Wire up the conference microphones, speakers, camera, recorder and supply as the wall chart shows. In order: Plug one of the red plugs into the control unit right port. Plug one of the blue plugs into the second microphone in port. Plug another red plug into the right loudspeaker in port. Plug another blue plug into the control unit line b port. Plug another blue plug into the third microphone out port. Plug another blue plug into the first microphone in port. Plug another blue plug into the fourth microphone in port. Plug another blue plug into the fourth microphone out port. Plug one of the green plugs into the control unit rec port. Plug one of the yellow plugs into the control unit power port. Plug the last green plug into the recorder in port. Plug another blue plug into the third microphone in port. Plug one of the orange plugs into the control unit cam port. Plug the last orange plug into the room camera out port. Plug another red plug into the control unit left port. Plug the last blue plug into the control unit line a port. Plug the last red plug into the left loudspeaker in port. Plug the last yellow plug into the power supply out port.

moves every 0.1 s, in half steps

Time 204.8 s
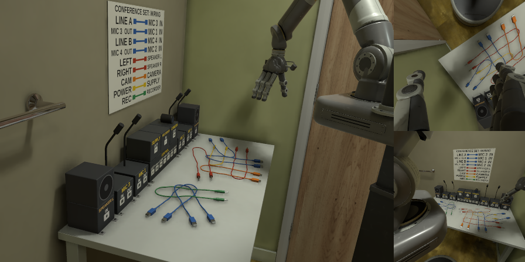C518 R592576631500600500420500439152t500408676i530590678m500590678r470590678e617446557

hold
Ri500503499r500503499
Ri500513494r500513494
Ri500521490r500521490
Ri500528482r500528482
Ri500521485r500521485
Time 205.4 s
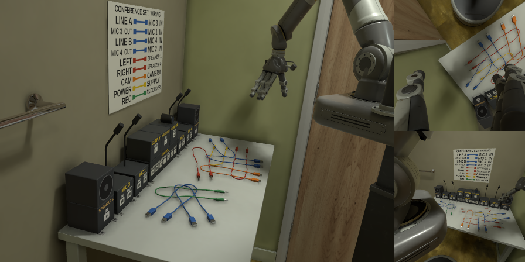C518 R592576631500600500420500439152t500408676i530611668m500590678r470611668e617446557

Ri500512490r500512490
hold
Ri500508494r500508494
Rt500501500i500507494m500499500r500507494
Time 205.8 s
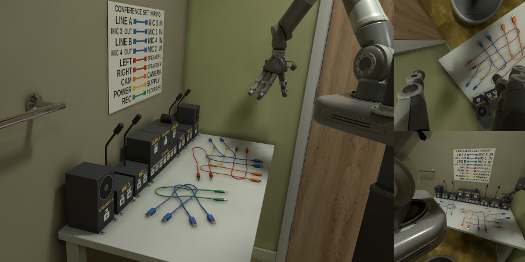C518 R592576631500600500420500439152t500407676i530619662m500590678r470619662e617446557

R498500498t500509500m500491500
R497498495500502500500t500512500m500488500
R487494490502506500500t500511500m500489500
R477492480502510502500t500509499m500490499
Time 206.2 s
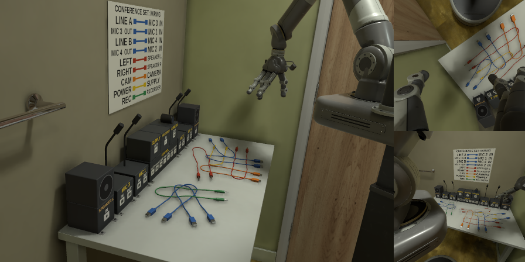C518 R591575630500600501419500441138t500418676i530624657m500579679r470624657e617446555

R462486468502518502500t500508499m500489499
R450480458504524503500t500507500m500489500
R437476446506528503500t500507500m500488500
R426472438506532503500t500507500m500488500
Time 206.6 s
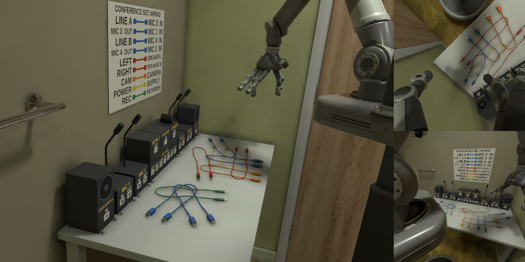C518 R580571621498600504410500456117t500426676i530624657m500566678r470624657e614442547

R423470436506534503500t500507500m500488500
R421472434506536503500t500508500m500488500
R421472432506536503500t500508500m500488500
R421470434506536503500t500509500m500488495
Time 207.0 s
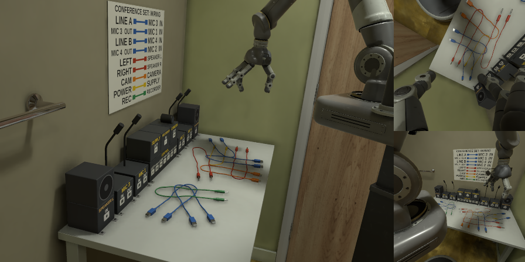C518 R562565606498600509402499483095t500434676i530624657m500552678r470624657e609437535

R423470434506536503500t500510500m500488490
R423472436506536501500t500510499m500487483
R428474441506534501500t500510499m500489486
R435476446504530501500t500509500m500490492
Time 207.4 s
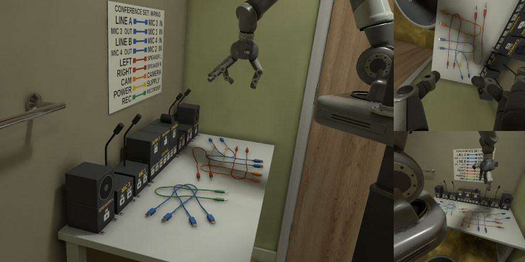C518 R545558592500599515401499510067t500444676i530624657m500535663r470624657e605436525

R448480456504524501500t500511494m500490497
R462486468504518499500t500512489m500494499
R477492480502510500500t500512485m500494499
R487496490500506500500t500513486m500495500
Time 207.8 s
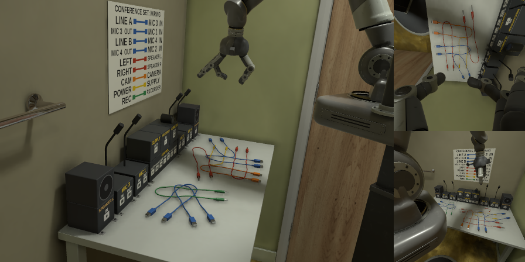C518 R536555585503598518403498525045t500459667i530624657m500526660r470624657e602436522

R495498495t500510491m500496500
Rt500508496
Rt500506499
Rt500505500
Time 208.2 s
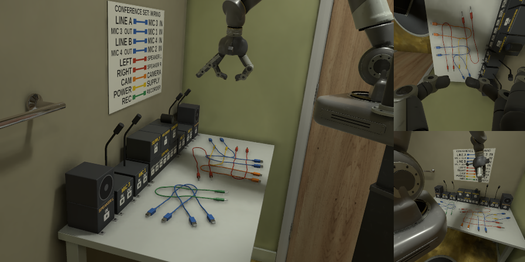C518 R535555584503598517403499526030t500469657i530624657m500523660r470624657e601436522

hold
R500502500t500505499i500499501m500495498r500499501
R500508500t500501500i500500499m500497499r500500499e499508496
R502516500t500505498i500497502m500491496r500497502e499518496
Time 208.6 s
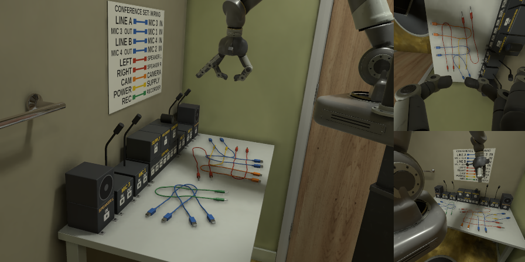C518 R535556584503598517403498526023t500474657i530624658m500520659r470624658e601437521

R500524500t500502501i500501499m500503501r500501499e500524498
R500530500t500501501i500505496r500505496e500532500
R500538500i500505496r500505496e500538500
R500544500i500504497r500504497e498540500
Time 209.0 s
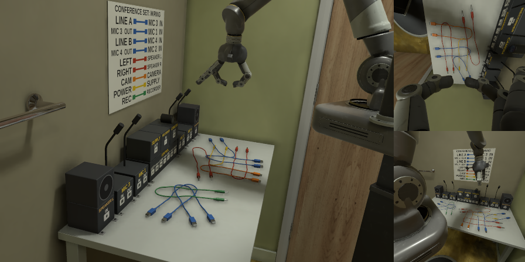C518 R535563584503598517403498526023t500475658i530624658m500522659r470624658e601444521

R500548500e496540501
R500546500e498540502
R500540500e502540500
R502538500e502540498
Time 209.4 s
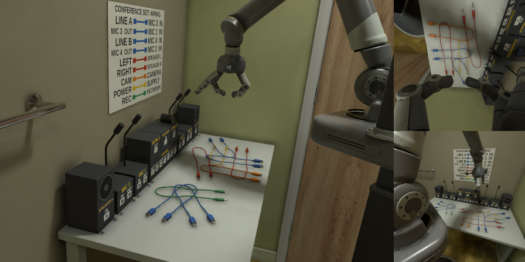C518 R535573584503598517403499526024t500475658i530624657m500523660r470624657e600453522

R502540500e500540498
R500538500e502540500
R500538500e502540500
R500540500e500540500
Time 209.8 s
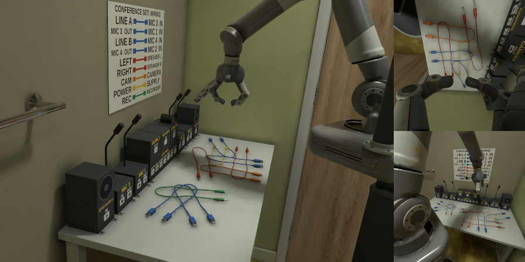C518 R535582584503598517403498526024t500475658i530625657m500523660r470625657e601462522

R500540500e500540500
R500542500e500540500
R500540500e500540500
R500536500e502540498
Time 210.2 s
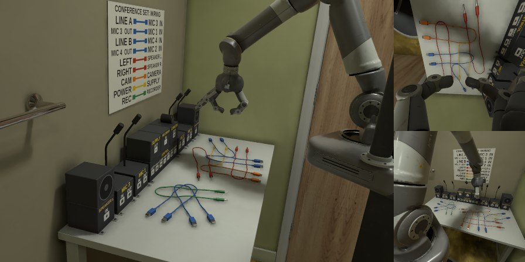C518 R535591584503598517403499526024t500475658i530625657m500523660r470625657e600471522

R500540500e502540498
R500544500e500540500
R500540500e500540500
R500540500e500540500
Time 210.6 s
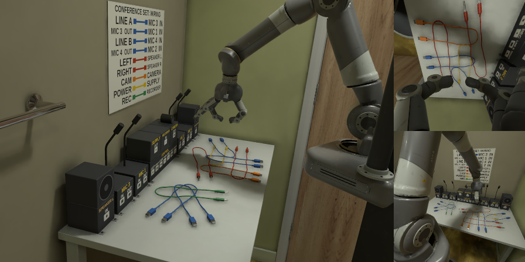C518 R535600584503598517403499526024t500475658i530625657m500523660r470625657e600481522

R500538500e500540498
R500540500e500540498
R500540500e502540500
R502540500e502540500
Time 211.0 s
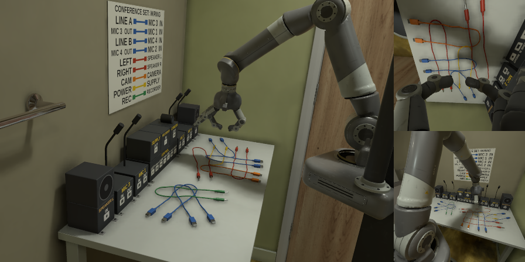C518 R535609584503598517403498526024t500475658i530625657m500523660r470625657e600490522

R502540500e500540500
R500538500e500540500
R500538500e500540500
R500540500e500540500
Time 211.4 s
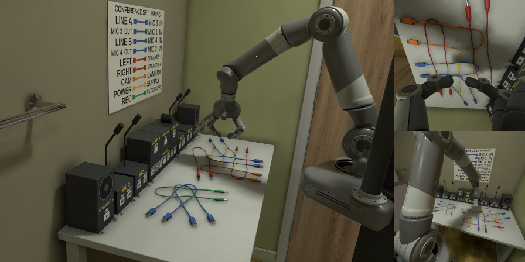C518 R535618584503598517403499526024t500475658i530625657m500523660r470625657e600499521

R500540500e500540500
R500540500e500540500
R500536500e502538498
R500532500e504538499
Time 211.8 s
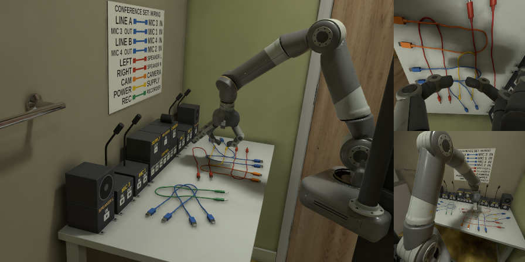C518 R535627584503598517403498526024t500475658i530625657m500523660r470625657e601508521

R500524500e507532497
R500514500e502520498
R500506500e500508500
hold
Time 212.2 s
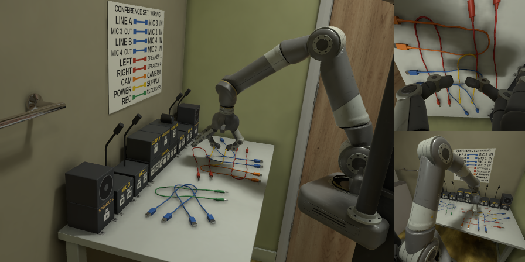C518 R535631584503598517403498526024t500475658i530625657m500523660r470625657e601512521

hold
R500504500t500503500m500499500
R500510500t500503499m500497499
R500520498500502500500t500509496i500495504m500488494r500495504
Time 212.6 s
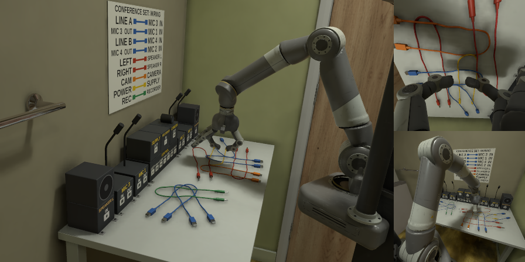C518 R535632584503598517403498526022t500477658i530625657m500522660r470625657e601513521

R500530498500504500500t500502499i500500501m500497499r500500501
R500540498500506500500t500508497i500496504m500488495r500496504
R503548496500506500500t500499502i500503498m500503504r500503498
R503548496t500502499i500498502m500495499r500498502
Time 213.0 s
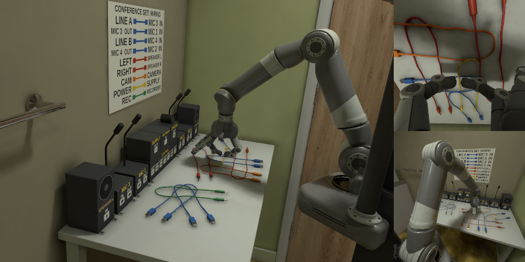C518 R535640583504598517405499530007t500483656i530623659m500512656r470623659e597515523

R500540498t500497502i500502498m500506504r500502498
R500532500
R500526500i500504496r500504496
R500520500
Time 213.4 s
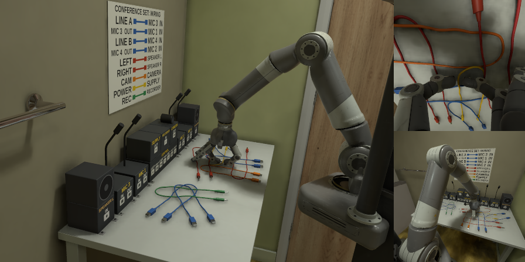C518 R535648583504598517405499530014t500480657i530622660m500517660r470622660e593517525

R500514500i500504496
Ri500502498r500504496
R500506500i500503498
Rt500499501i500503497
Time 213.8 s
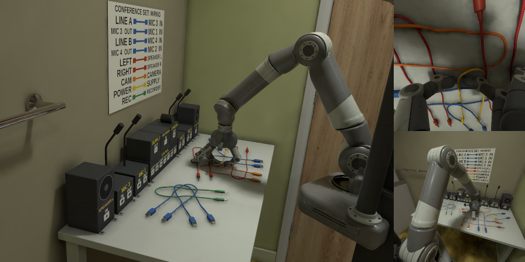C518 R535649583503598517405498530015t500480657i530623659m500518660r470622660e593517525

hold
Ri500503497m500501501
Ri500501499
Rt500503502m500497501r500503497
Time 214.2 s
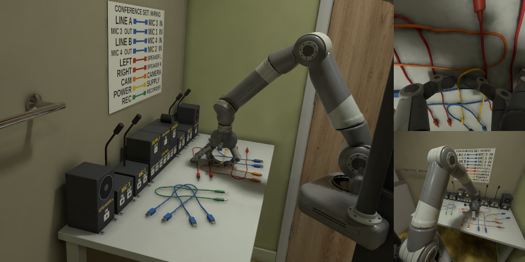C518 R535649583504598517405498530015t500480657i530626656m500518660r470622660e593518525

Rt500504501i500499501m500496501
hold
Rt500503500m500495500
Rt500503501m500495501
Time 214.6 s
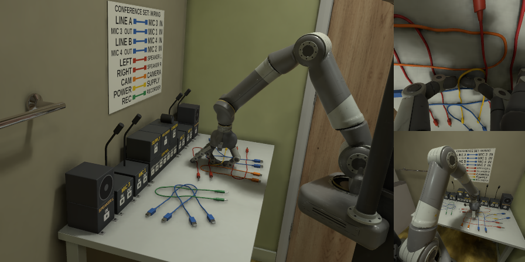C518 R535649583504598517405498530006t500484657i530625657m500513659r470621660e592518525

hold
Rt500503501m500496501
Rt500503501m500495501
Rt500503500m500495500
Rt500499500m500499500
Rt500505497i500497503m500491495r500502498
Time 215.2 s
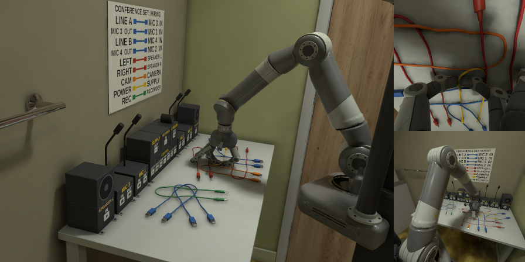C518 R535649583504598517405498530000t500486658i530625657m500509660r470621660e593518525

Rt500510494i500493506m500483489r500499501
Rt500514492m500477485r500495504
Ri500493506r500493506
Ri500493506r500492506
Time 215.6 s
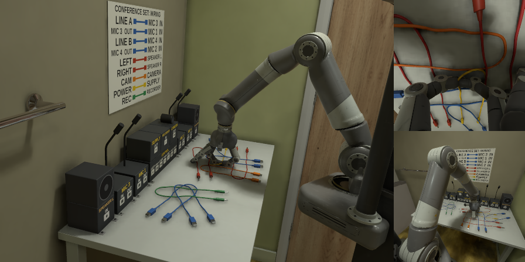C518 R535650583503598517405498530000t500488656i530623658m500506658r470617664e593518525

Rr500493505
Ri500493506r500495503
Rt500512493i500492506
Ri500492507r500499501
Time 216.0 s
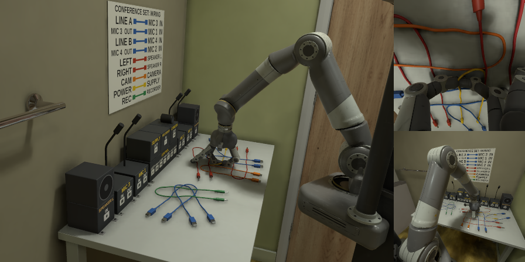C518 R535649583502598517405497530000t500488656i530622660m500506659r470608670e593517525

R504504499i500491507
Ri500492506
R504500499
R504496499
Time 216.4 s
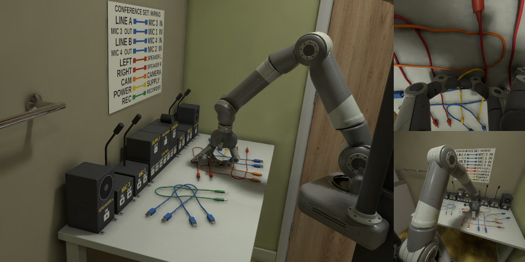C518 R535649583502598517405497530000t500488656i530620661m500506659r470608670e593517525

R502492500500500498500i500492506
R502486500502500502500i500492506
R502482500503498509500i500492506
R500482500504496515500t500511494i500492505m500482488
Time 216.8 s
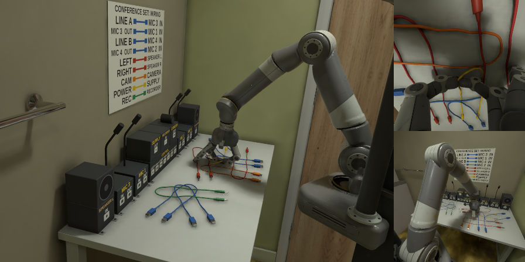C518 R535646583499598519405493529000t500488656i530612667m500506659r470608671e596515524

R500486500504498515500t500508496i500492505m500487492r500499501
R502492500504498511500t500505498i500492505m500491495
R500498500i500492504
Rr500501499
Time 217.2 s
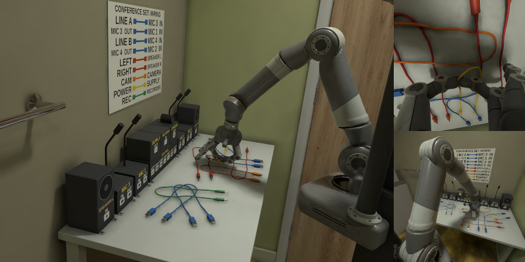C518 R535644583490597521405485527000t500488656i530602673m500506659r470606671e601513522

hold
Ri500496502r500500499
Ri500496502r500497501
R500498498r500495503
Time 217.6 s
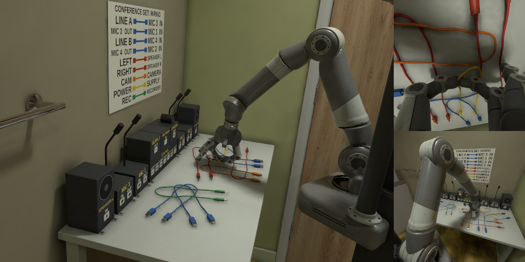C518 R535644583491597521405485527000t500488657i530597676m500506659r470606671e601513522

R499498494r500493504
R498494486500498500500r500493503
R495490477500494500500r500496502
R495484465500492500500r500497501
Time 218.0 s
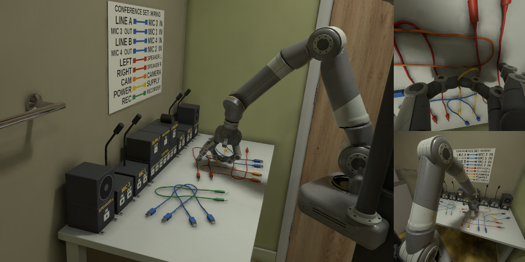C518 R534643580490597521405485525000t500488657i530595676m500506659r470598675e602512521

R494482457500492500500r500497501
R491478452500492500500
R491478450498490500500
R490478448498490500500
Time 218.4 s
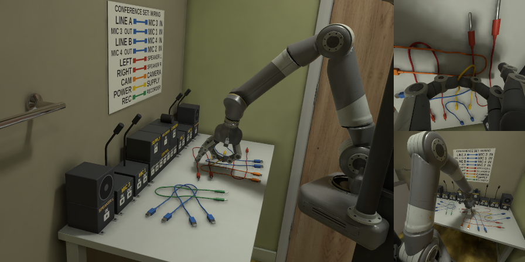C518 R532639570488597520403485519000t500488657i530595676m500506659r470595676e607509516

R492478448500490500500
R492476448500488500500
R493474450500488500500
R497470453500486500500
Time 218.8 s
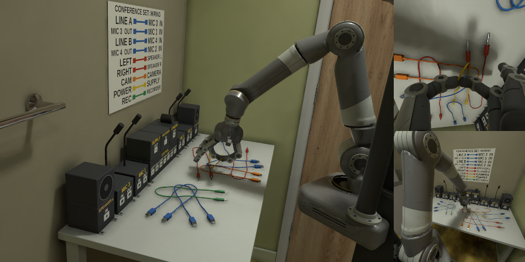C518 R531633558487597519402484510000t500488657i530595676m500506659r470595676e612507512

R501466456498484500500
R505460456498480500500
R506456458500478500500t500507497m500488493
R508454461500478500500t500508496m500486492
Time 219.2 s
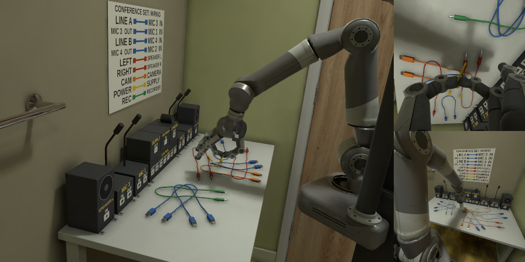C518 R531624548483597517401484495000t500488657i530595676m500506659r470595676e622505508

R508454461498476498500t500510495m500484490
R508454463498476498500t500511494m500482488
R508452463500476500500t500512493m500480487
R510450463500476500500t500513493m500479486
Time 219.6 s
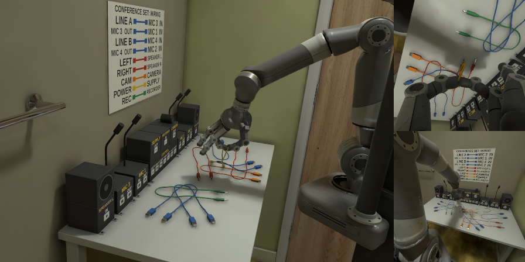C518 R533614539481597514404484477000t500489656i530595676m500506659r470595676e631504505

R511446465498474498500
R514438472498470498500
R520432475496466497500
R525426480497464495500
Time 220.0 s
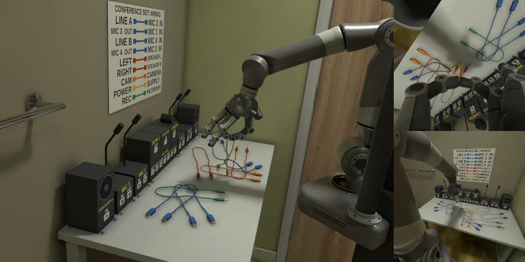C518 R536600532479597508412485455000t500489657i530595676m500507659r470595676e642503502

R525422483497462493500
R526418486499460494500
R526420486499460494500
R526422486499462494500
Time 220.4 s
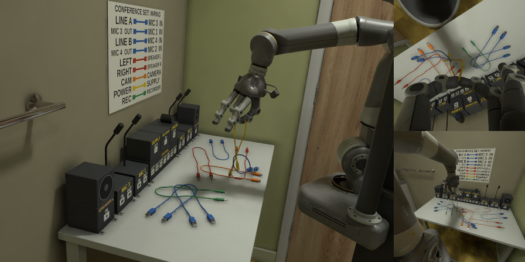C518 R542582528481598501429487431000t500489657i530595676m500507659r470595676e650504500

R522428487499464494500e515502508
R520442489499472494500
R513458492499480496500
R507474495501488496500
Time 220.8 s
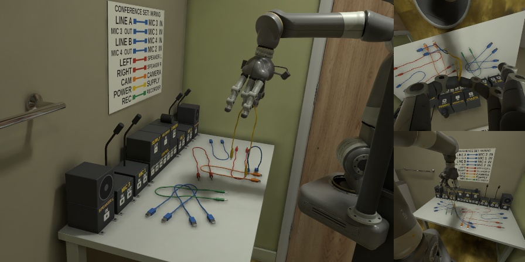C518 R547569526484599497446489416000t500489657i530595676m500507659r470595676e653505501

R504488499500494498500
hold
hold
hold
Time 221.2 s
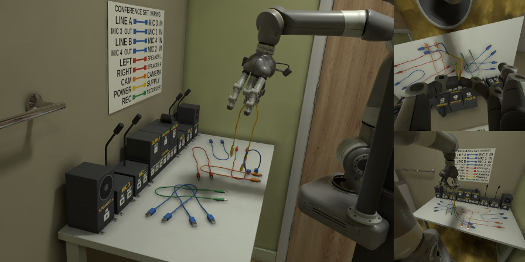C518 R547568525485599497448489415000t500489657i530595676m500507659r470595676e653505502

hold
hold
hold
hold
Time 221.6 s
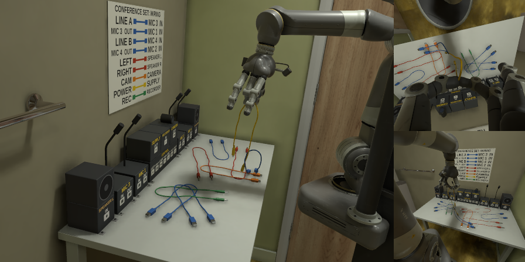C518 R547568525485599497448489415000t500489657i530595676m500507659r470595676e653505502

hold
hold
hold
hold
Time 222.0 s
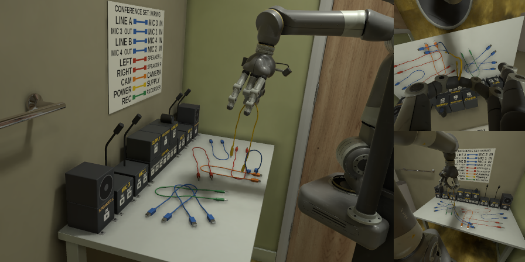C518 R547568525485599497448489415000t500489657i530595676m500507659r470595676e653505502

hold
hold
hold
hold
